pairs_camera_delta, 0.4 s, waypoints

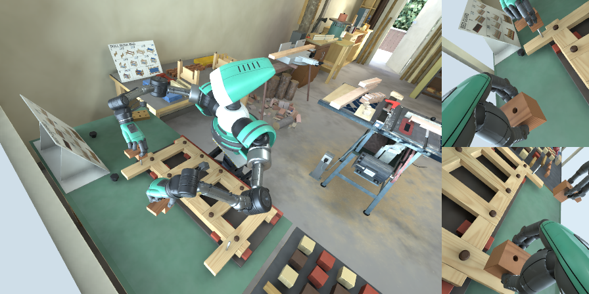R -371 13 965, -18 75 64, 72 54 -43, 38, tips 15 19 124, 24 72 125, 7 73 125, -10 43 56, -22 42 50. L -197 186 740, -17 75 64, 82 47 -32, 38, tips 15 -22 124, 24 -75 125, 6 -75 125, -10 -43 56, -22 -42 50. Base. Camera 849, 16 -74 -65

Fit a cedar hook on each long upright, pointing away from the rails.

R: position x=-2 y=+9 z=+8 grip=-15 thumb thumb_x=+3 thumb_y=+24 thumb_z=-6 index index_x=-1 index_y=-13 index_z=-3 middle middle_x=-1 middle_y=-10 middle_z=-3 ring ring_x=-1 ring_y=-1 ring_z=+0 little little_x=+1 little_y=-1 little_z=+1 | L: position x=+0 y=+0 z=+0 grip=-15 thumb thumb_x=+2 thumb_y=-28 thumb_z=-8 index index_x=-1 index_y=+14 index_z=-3 middle middle_x=+0 middle_y=+14 middle_z=-4 ring ring_x=+0 ring_y=+0 ring_z=+0 little little_x=+1 little_y=+1 little_z=+1 | base forward=+0 left=+0 turn_left=+0.0
